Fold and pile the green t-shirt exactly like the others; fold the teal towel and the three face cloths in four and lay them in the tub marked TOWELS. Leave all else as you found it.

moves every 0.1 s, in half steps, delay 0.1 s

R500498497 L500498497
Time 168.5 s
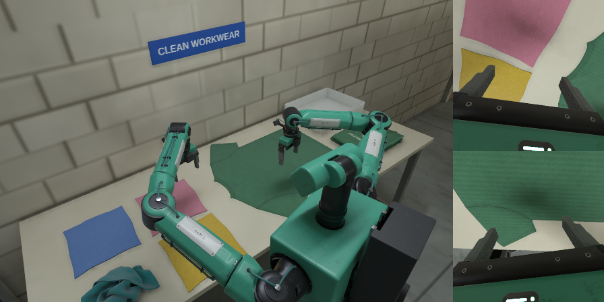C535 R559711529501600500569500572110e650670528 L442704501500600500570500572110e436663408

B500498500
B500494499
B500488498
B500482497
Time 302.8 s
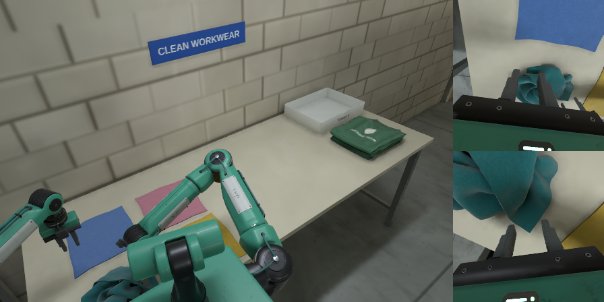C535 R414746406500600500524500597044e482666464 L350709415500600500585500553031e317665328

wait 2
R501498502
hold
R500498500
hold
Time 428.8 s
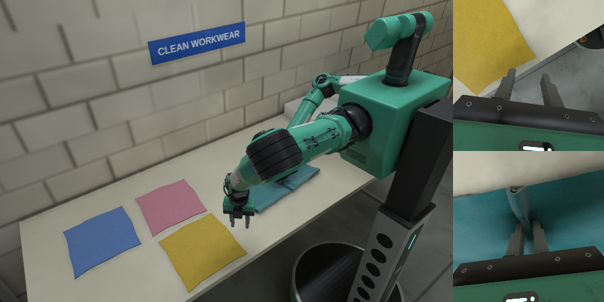C535 R555754537500600500580500559015e610649590 L497718438500600500598500482043e517594379

R504504502500500500495
hold
R504504502500500500505
hold
R504502502500500500492
R504488502
R504472502
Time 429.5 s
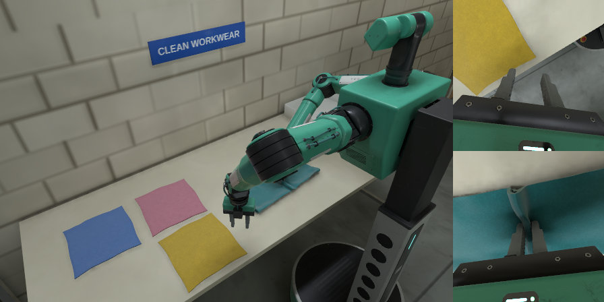C535 R555754537500600500580500560012e610648590 L497718438500600500598500482043e517594379

R503458500
R502450499
R503444500
R503438500500500500496
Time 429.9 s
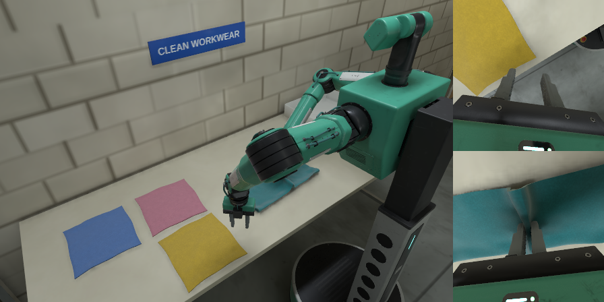C535 R555745537500600500580500559010e611643592 L497718438500600500598500482043e517594379

R503434500
R503432500
R503430500
R503426500
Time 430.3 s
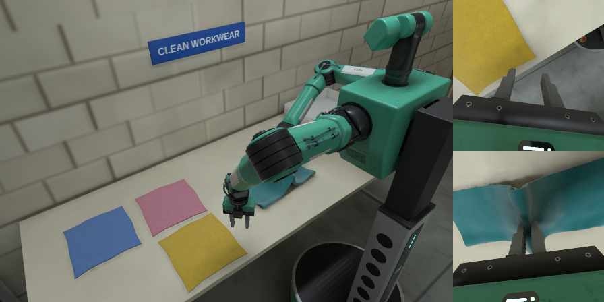C535 R555731537500600500580500559010e612634595 L497718438500600500598500482043e517594379

R503424500
R503420500
R506418501e511444507
R504418502
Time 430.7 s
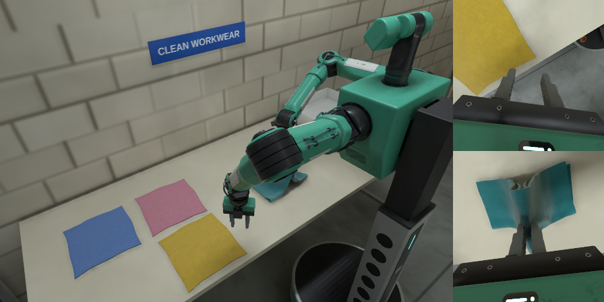C535 R555714537500600500581500559010e614625597 L497718438500600500598500482043e517594379

R506418501500502500500
R505418504
R509418511
R512420519
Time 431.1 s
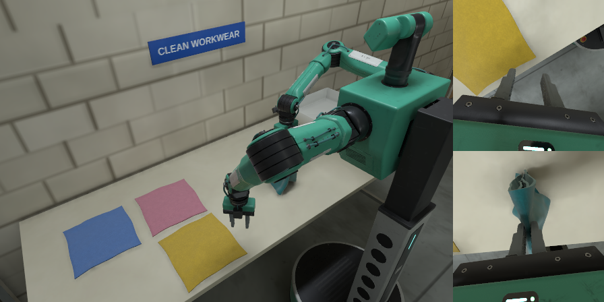C535 R555697538500600500581500558010e617613599 L497718438500600500598500482043e517594379

R516426528
R518434537500502500500
R520442545
R522450551
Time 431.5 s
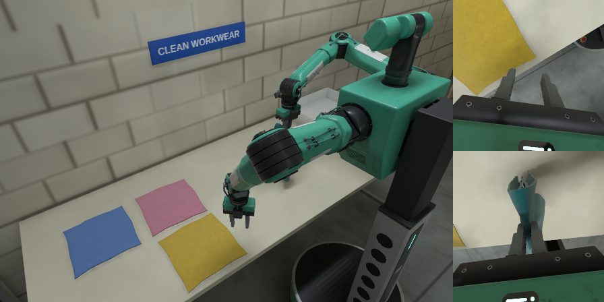C535 R558682544500600500582500558010e625605603 L497718438500600500598500482043e517594379

R523458553e543478520
R523464553502502499500e542478518
R522466551e542484518
R521470550e542490518
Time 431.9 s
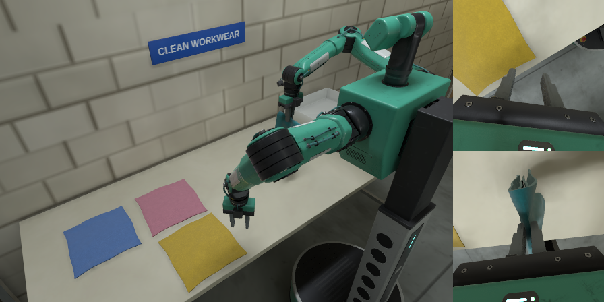C535 R563673556500600500582500557010e635600608 L497718438500600500598500482043e517594379

R521472547e539490515
R520474542
R517476538
R516480533
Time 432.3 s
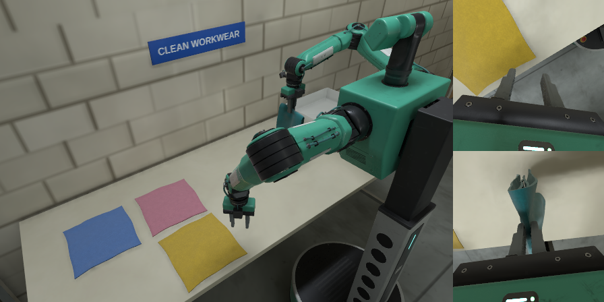C535 R567668565500600500582500557010e644597611 L497718438500600500598500482043e517594379

R510488520
hold
hold
hold
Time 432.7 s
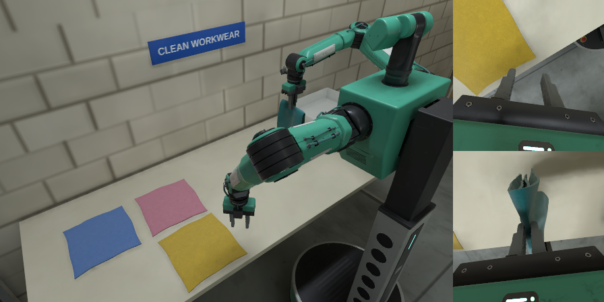C535 R568666569500600500582500557010e648597612 L497718438500600500598500482043e517594379

R504498499
hold
hold
hold
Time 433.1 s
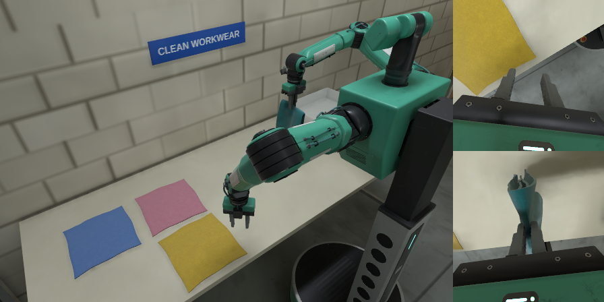C535 R568666569500600500582500557010e648597612 L497718438500600500598500482043e517594379

hold
hold
hold
B502496500
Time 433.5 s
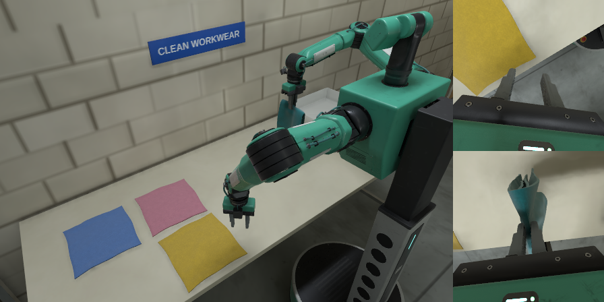C535 R568666569500600500582500557010e648597612 L497718438500600500598500482043e517594379

B505487500
B508477500
B511468500
B514459500
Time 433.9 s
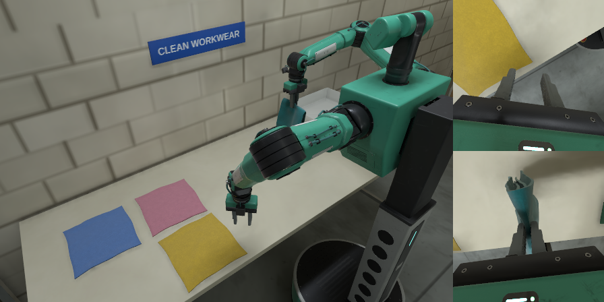C535 R572666574501600500582499557010e652597617 L501718444500600500598500482043e520594383

B516451500
B518445500
B521441501
B522438501
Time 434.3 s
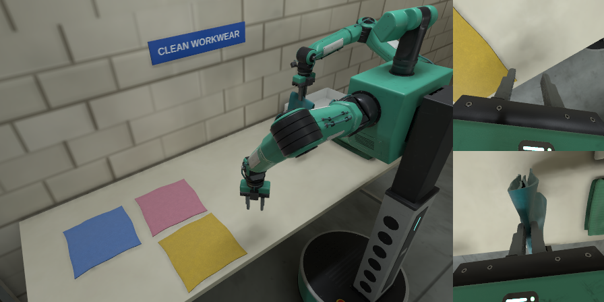C535 R586666593500600500582500557010e665597634 L515718462500600500598500482043e533594400

B522435500
B522435500
B522437500
B520440500
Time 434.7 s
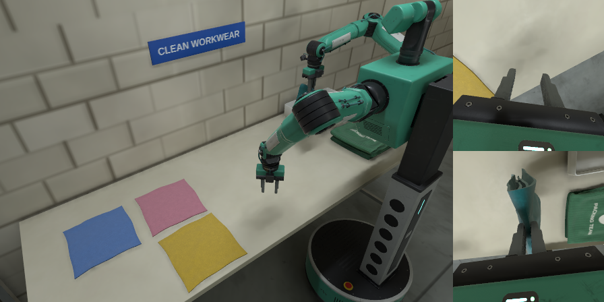C535 R603666617500600500582500557010e681597657 L533718486500600500598500482043e550594424

B519444500
B517451501
B515458500
B512466500
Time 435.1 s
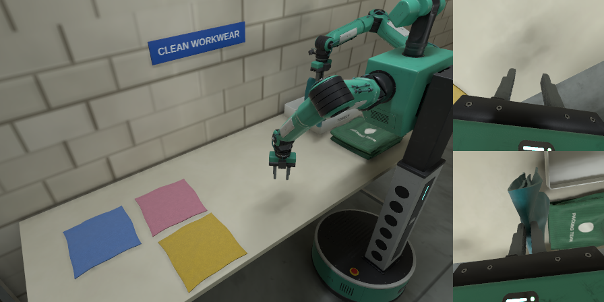C535 R618666636500600500582500557010e696597678 L547718505500600500598500482043e566594444

B508476500
B505486500
hold
hold
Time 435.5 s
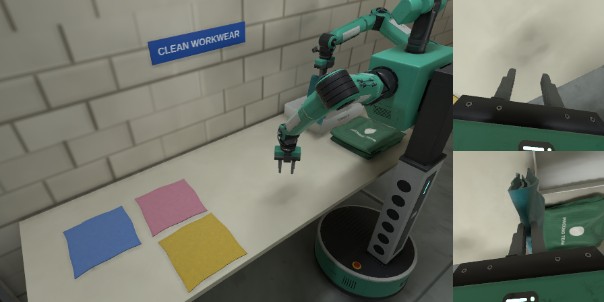C535 R624666644500600500582500557010e703597687 L553718513500600500598500482043e573593453

hold
hold
hold
hold
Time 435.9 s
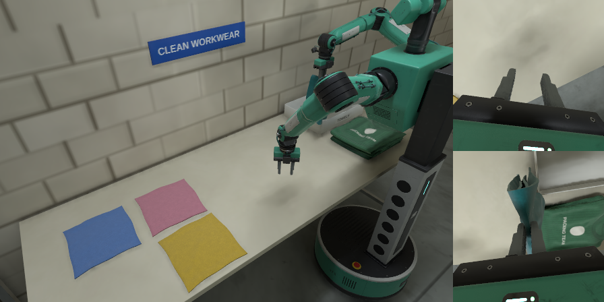C535 R623666643501600500582499557010e703597687 L552718512500600500598500482043e573594454

hold
R507498515
R512496531
R517496545
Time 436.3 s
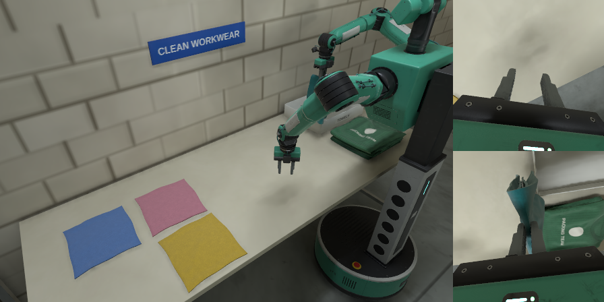C535 R624666646500600500582500557010e704597688 L552718513500600500598500482043e573594454

R520498552
R521498557
R521496560
R521496562
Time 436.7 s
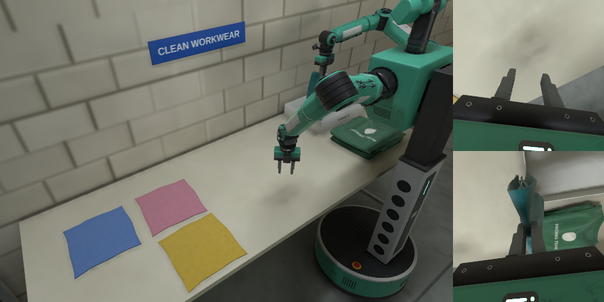C535 R627666657500600499582500557010e712599691 L552718513500600500598500482043e573594454

R523496568e537504509
R526498573e539502508
R528498575
R530498575503500500500
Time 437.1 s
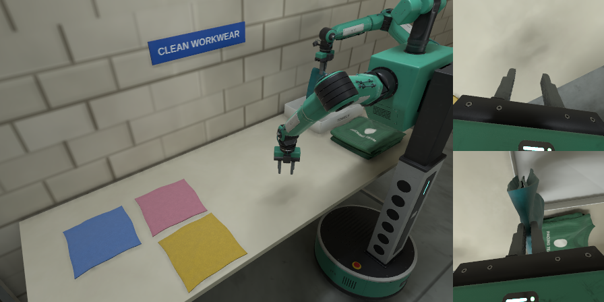C535 R632665672500600499582500557010e720600693 L552718513500600500598500482043e573594454

R532496577
R533496578501502502500
R534498580
R538500579
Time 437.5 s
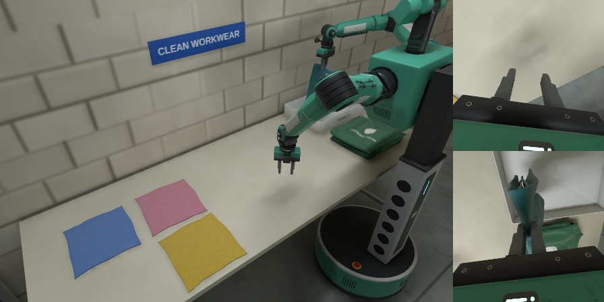C535 R638665689500600500582500557010e729603694 L552718513500600500598500482043e573594453

R540500578e532506503
R539500576e531504501
R539498573
R541500572
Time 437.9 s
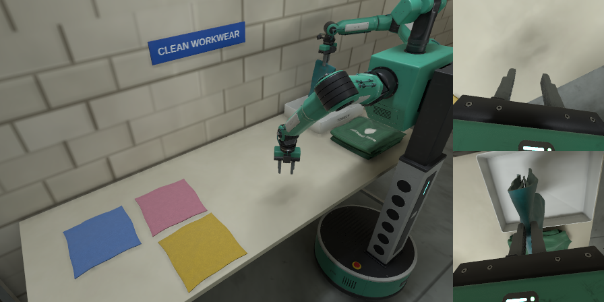C535 R646665705500600500582501557010e737605695 L552718513500600500598500482043e573594454

R541500569
R539500566
R536500563
R535500559
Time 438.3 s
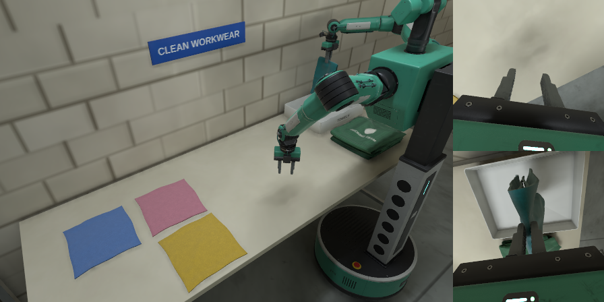C535 R654665720500600499582501557010e743607695 L552718513500600500598500482043e573594454

R534500554
R532500551e503500500
R530500548
R526498543
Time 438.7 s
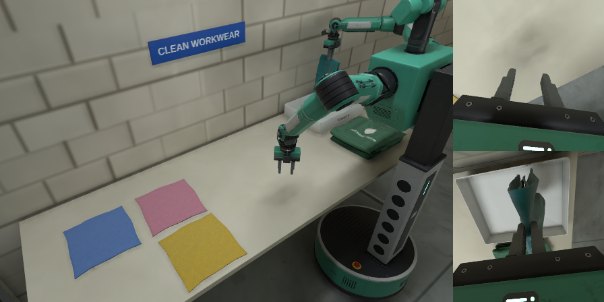C535 R660666732500600499582501557009e746608695 L552718513500600500598500482043e573594454

R523500536
R516500521502500499500
hold
hold
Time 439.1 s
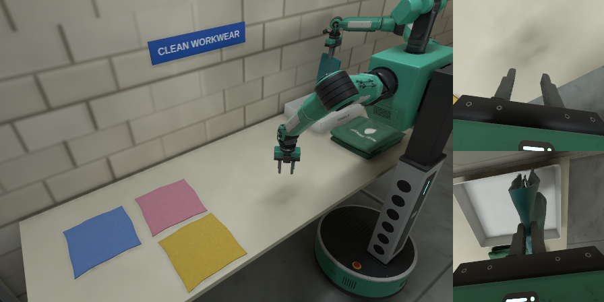C535 R664666738500600500582500557009e746609695 L552718513500600500598500482043e573594454

hold
hold
R502498499
hold
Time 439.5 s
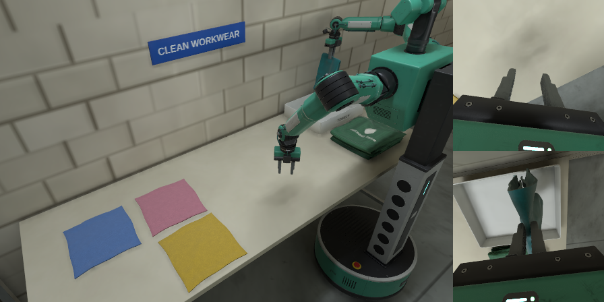C535 R664666738500600500582500557009e746609695 L552718513500600500598500482043e573594454

hold
hold
hold
hold
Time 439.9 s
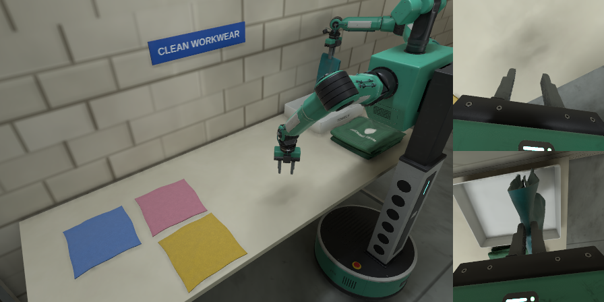C535 R664666738500600500582500557009e746609695 L552718513500600500598500482043e573594454

hold
hold
hold
hold
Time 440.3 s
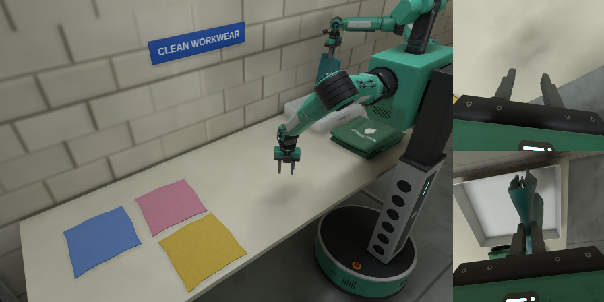C535 R664666738500600500582500557009e746609695 L552718513500600500598500482043e573594454

hold
hold
hold
hold
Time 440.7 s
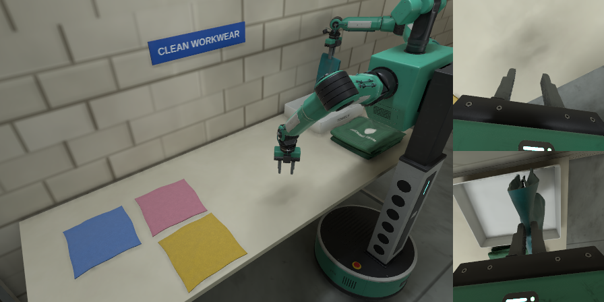C535 R664666738500600500582500557009e746609695 L552718513500600500598500482043e573594454

hold
hold
hold
hold
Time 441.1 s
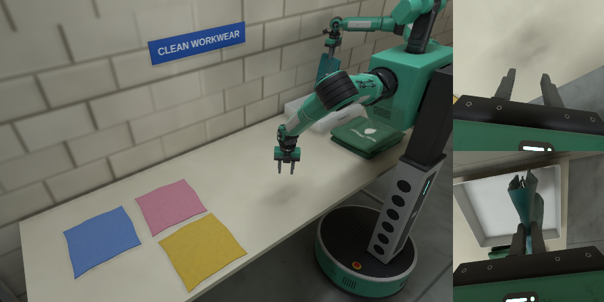C535 R664666738500600500582500557009e746609695 L552718513500600500598500482043e573594454

hold
hold
hold
hold
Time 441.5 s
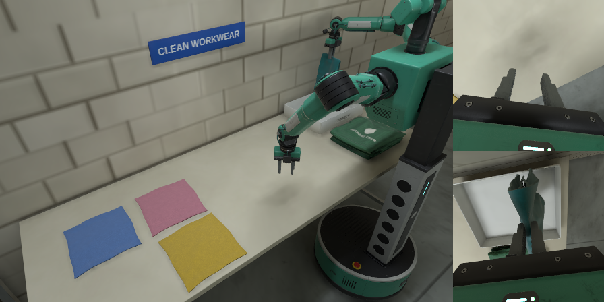C535 R664666738500600500582500557009e746609695 L552718513500600500598500482043e573594454

hold
hold
hold
hold
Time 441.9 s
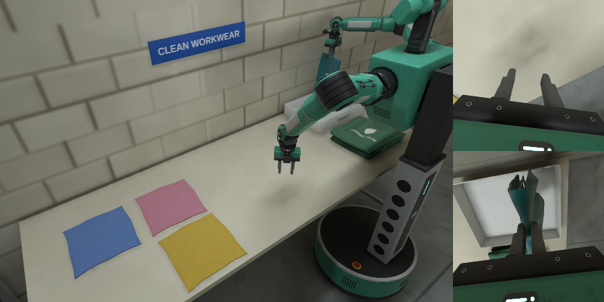C535 R664666738500600500582500557009e746609695 L552718513500600500598500482043e573594454

hold
hold
hold
hold
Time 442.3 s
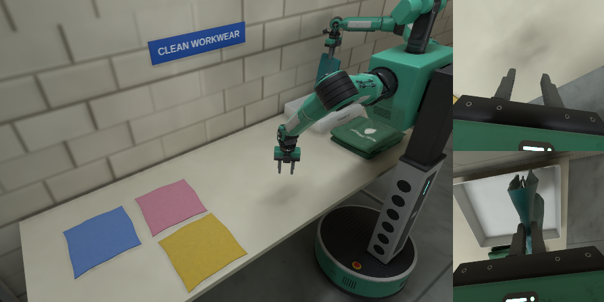C535 R664666738500600500582500557009e746609695 L552718513500600500598500482043e573594454

hold
R515504506
R528512514
R536516517
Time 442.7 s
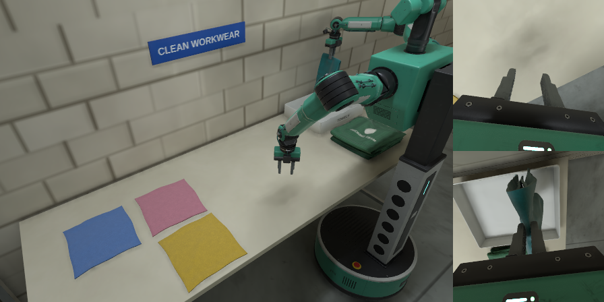C535 R665667739500600500582500557009e747609695 L552718513500600500598500482043e573594454

R539516518
R542518521
R542520521
R543526523
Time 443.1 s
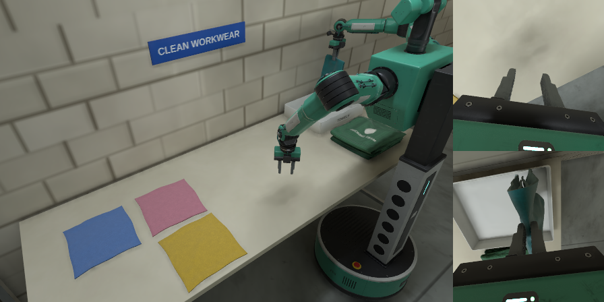C535 R673671744500600500582500557009e752612695 L552718513500600500598500482043e573594454

R542530521
R542536521
R536544520e512514499
R531552517
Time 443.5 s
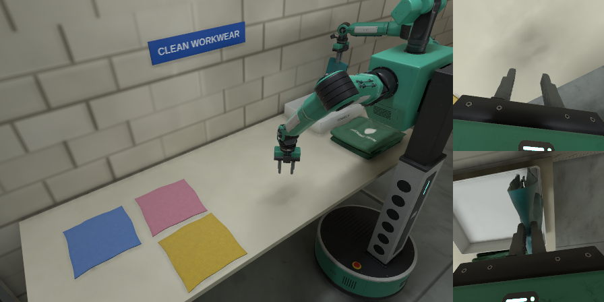C535 R682679748500600500582500557009e757615695 L552718513500600500598500482043e573594454

R524556514503500498500
R513560507506500495500
R500560497507500492500
R482550486507500489500
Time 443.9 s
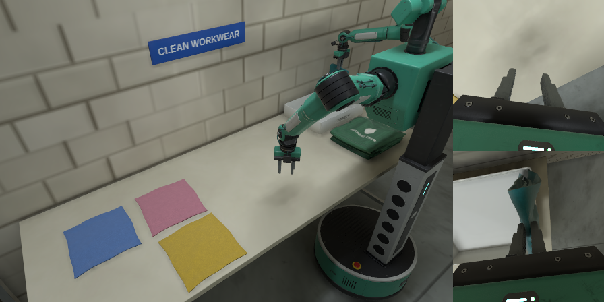C535 R686691751503600502582497557009e757620695 L553718513500600500598500482043e573594453

R468542479509500488500 L500500497
R459538473509500488500
R458538472509500488500
R458538472509500488500
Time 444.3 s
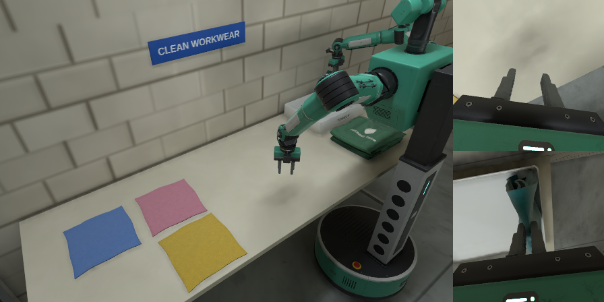C535 R678701747511599508582486556009e750622696 L552718513500600500598500482043e573594453

R459540473509500488500
R459540473509500488497
R459540473510500487497e433510501
R459540473510500487497
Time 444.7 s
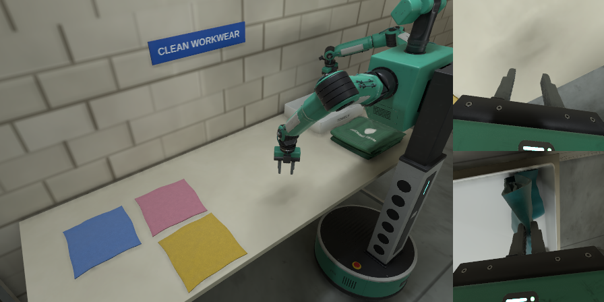C535 R669710742521597514580475555009e739625697 L552718513500600500598500482043e573594453

R461540472509500488497
R462540474509500488497
R463538475510500487497
R465540474510498487497
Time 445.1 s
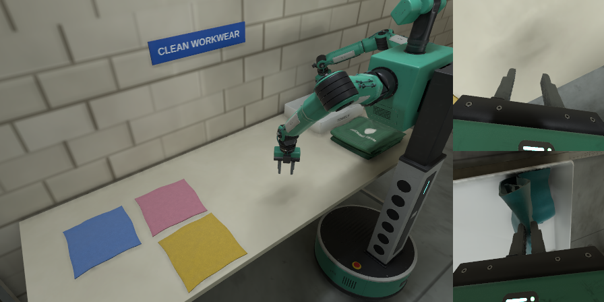C535 R660719737530593521577464553009e725629697 L552718513500600500598500482043e573594454

R466540476509500488497
R467538477509500488497
R467538477509500488500
R468538479509500488497
